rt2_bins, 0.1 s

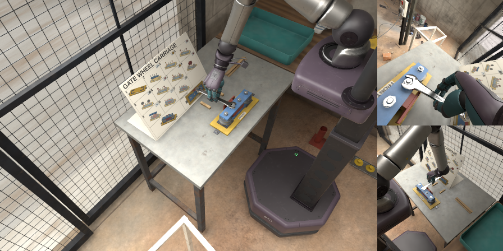R 443 185 882, -5 1 -100, -7 100 1, 13, tips 15 33 124, 23 60 126, 6 61 125, -10 44 56, -22 42 51. Base. Camera -75 898 1883, 42 -42 -81, -76 -65 -6

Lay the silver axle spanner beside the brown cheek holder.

0 128 124 128 128 128 117 253 128 128 128 128 128 128 128 128 128 128 128 128 128 128 128 128 128 128
